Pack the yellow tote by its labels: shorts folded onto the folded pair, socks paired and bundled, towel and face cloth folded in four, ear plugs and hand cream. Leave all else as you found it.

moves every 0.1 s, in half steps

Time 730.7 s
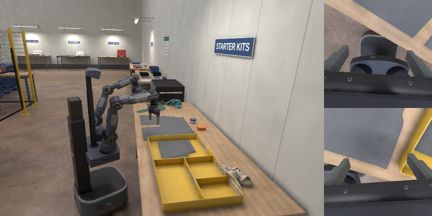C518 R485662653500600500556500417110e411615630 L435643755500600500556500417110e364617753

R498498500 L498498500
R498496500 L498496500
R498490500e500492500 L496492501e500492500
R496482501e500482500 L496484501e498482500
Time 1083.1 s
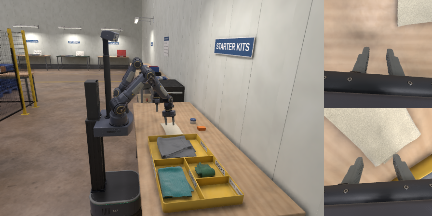C518 R520676672512599492591486462057e472559643 L490666741503600500504500400032e442546723

R506502525505530503504 L475484520500498502500
R506502525505530503500 L475484520500496502500
R504502524505530503503 L475486520
R504504524505530503500 L473488521500496500500
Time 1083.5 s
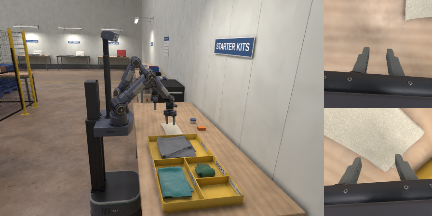C518 R522677678507600494579491439064e474562647 L484662746502600500507500400032e437543726

R506508525504530501500 L473488521500496502500
R506512525502530502500 L475488518500496502500
R504514526504532501505 L473488519500496500500
R504514526504532501500 L471490519500496500500
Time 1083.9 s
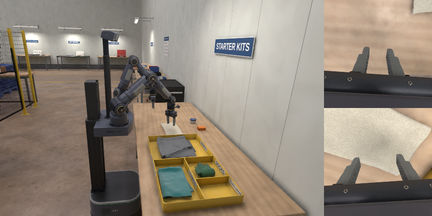C518 R523679684504600495562494422069e475566652 L478660750502600500510500400032e432541729

R504516526504530501500 L471490519500496502500
R504520526504530501500 L471490519500496502500
R506522525504530501504 L469490519500496500500
R506520523504530501500 L469492519500496500500
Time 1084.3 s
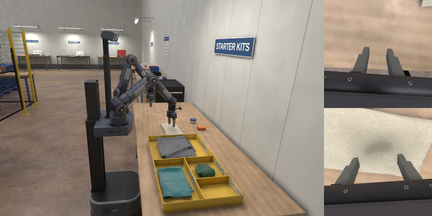C518 R525683689502600497545496411073e477571657 L473658754501600500513499401032e427539732

R504520522504528501500 L472494517500496502500
R501518520504524501500 L476494514
R503514516504518501500 L479496509502498502500
R502510510502512500500 L485496507
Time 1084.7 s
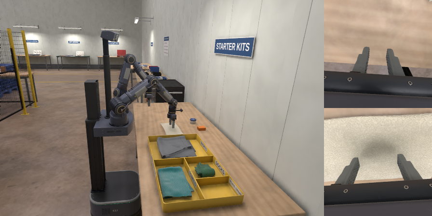C518 R526688694500600499526499404073e479575660 L467657758500600500515500401032e423538734

R501504504502508500500 L490496504500498500500
R498502502 L494498501
hold
hold
hold
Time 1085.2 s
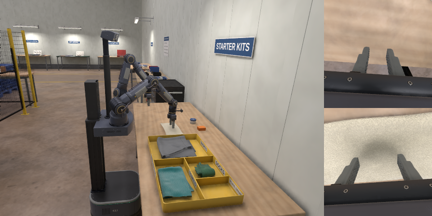C518 R526689695500600500524500403073e479576661 L467657759500600500516500401032e423538735

hold
hold
L499498496
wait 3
R498504498
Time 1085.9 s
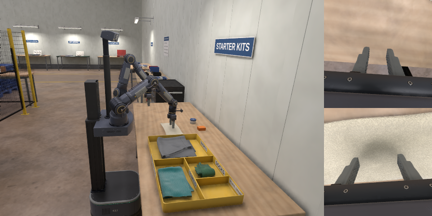C518 R526689695500600500524500403073e479576661 L467657758500600500516500401032e423538735

R498510498
R498516498
R500518498
R500520498
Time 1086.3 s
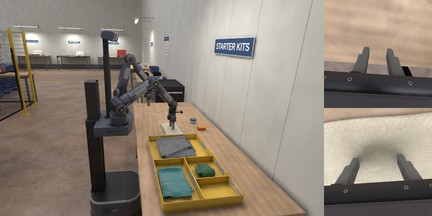C518 R526693694500600500524500403073e480578662 L467657758500600500516500401032e423538735

R498520500 L498498498
R498516500
R500512498
R500508498 L498498498
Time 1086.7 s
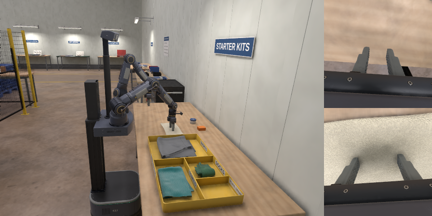C518 R526696695500600500524500403073e481581662 L467657758500600500516500401032e423538735

hold
hold
R500504498500500500494
R498502498500500500490
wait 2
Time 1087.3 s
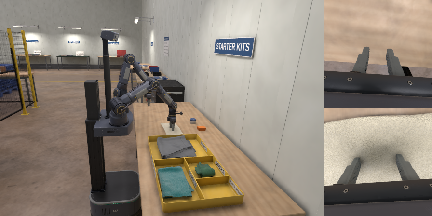C518 R526696695500600500524500403064e481581662 L467657758500600500516500401032e423538735

hold
R497504496500500500490
R497504496500500500490
R497504496500500500503
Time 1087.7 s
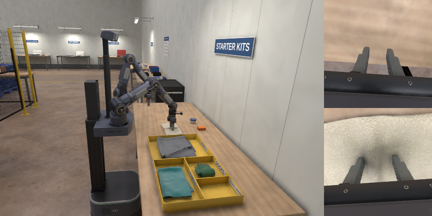C518 R526696695500600500524500403054e481581662 L467657758500600500516500401032e423538735

hold
R498502498500500500495
hold
hold
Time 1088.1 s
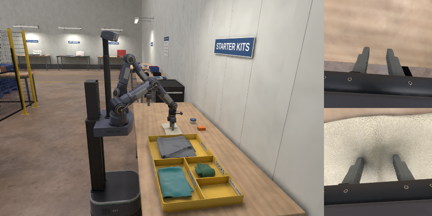C518 R526696695500600500524500403050e481581662 L467657758500600500516500401032e423538735

R497504496
R497504496500500500493
hold
R498504498500500500493
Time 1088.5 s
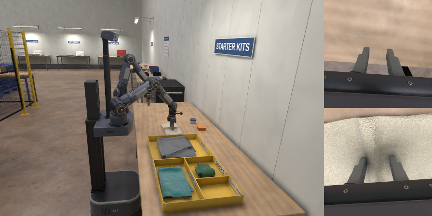C518 R526696695500600500524500403038e481581662 L467657758500600500516500401032e423538735

hold
R498502498500500500493
hold
R497504496500500500492
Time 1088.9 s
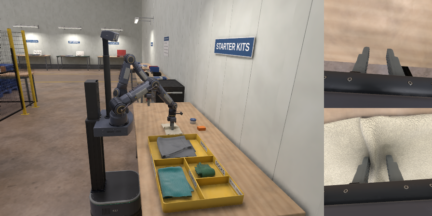C518 R526696695501600500524500403026e481581663 L467657758500600500516500401032e423538735

hold
hold
R497504496500500500494
hold
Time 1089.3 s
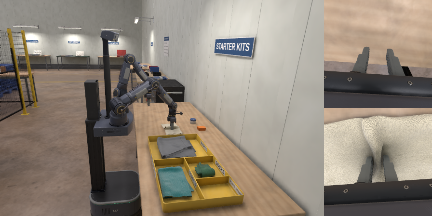C518 R526696695501600500524500403019e481581662 L467657758500600500516500401032e423538735

hold
R497504496500500500492
hold
hold
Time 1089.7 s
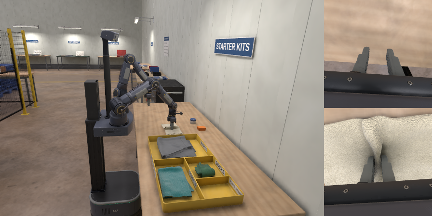C518 R526696695501600500524500403013e481581662 L467657758500600500516500401032e423538735

R498502498500500502494
R498502498500500502494
R498504498500500500495
R498504498500500500495
R498504498500500500495
hold
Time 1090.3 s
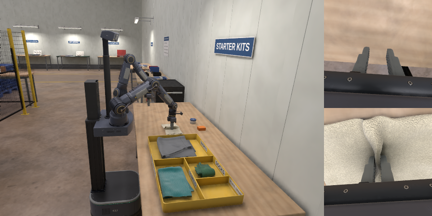C518 R526696695500600500524500403010e481581662 L467657758500600500516500401032e423538735

hold
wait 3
R497498496
R497492496
R498482498
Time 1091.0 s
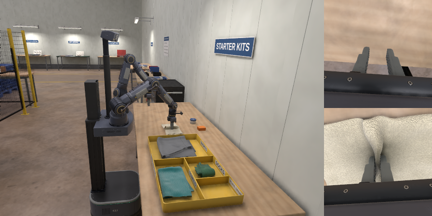C518 R526695695500600500524500403009e481580662 L467657758500600500516500401032e423538735

R498470498
R498456498
R498448498
R498446498
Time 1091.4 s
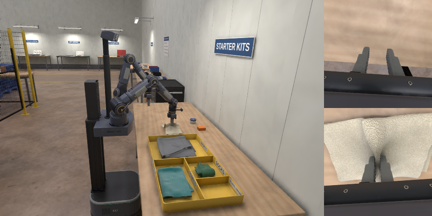C518 R526685695500600500524500403009e479575660 L467657758500600500516500401032e422538735

R498444498
R498444498
R497442496500502500500
R497440492
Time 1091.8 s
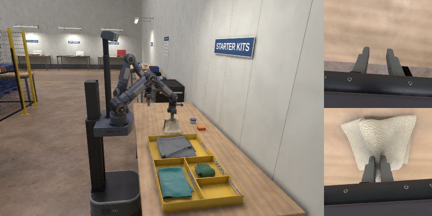C518 R526673694500600500524500403009e475568657 L467657758500600500516500401032e423538735

R494438489
R492440485
R489444482500502500500
R489450480
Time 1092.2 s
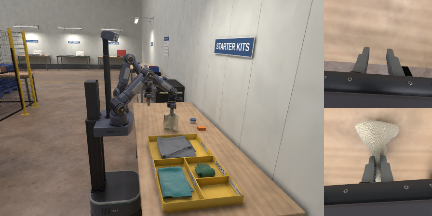C518 R524660691500600501523500403009e470560653 L467657758500600500516500401032e423538735

R488456478500502500500
R486466476
R484470474500504500500
R481472469
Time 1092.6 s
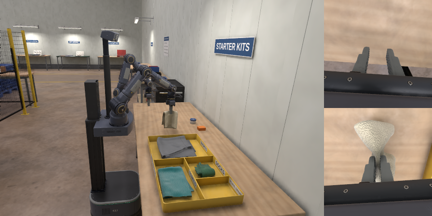C518 R521653686501600501521500402009e465555648 L467657758500600500516500401032e423538735

R478474465498504500500
R473476460
R471478456500504500500
R468480452
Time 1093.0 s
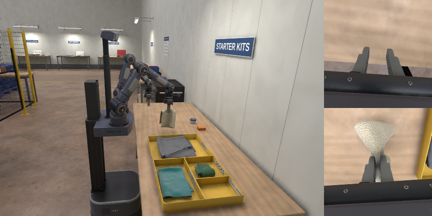C518 R516648677501600500519500402009e460549641 L467657758500600500516500401032e423538735

R466482451500504500500
R465486449
R463488447500504502500
R468492452
